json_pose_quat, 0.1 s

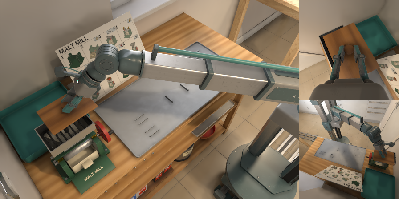R 804 -572 307, 64 -29 -71, -41 -91 0, 26. Base. Camera 909 -20 970, -39 -46 -79, -76 65 -1
{"arm": {"position": [0.804, -0.572, 0.307], "rotation": [0.080, 0.905, -0.193, 0.372], "gripper": 0.026}, "base": [0.000, 0.000, 0.000]}

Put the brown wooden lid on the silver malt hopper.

{"arm": {"position": [0.819, -0.560, 0.304], "gripper": 0.000}}
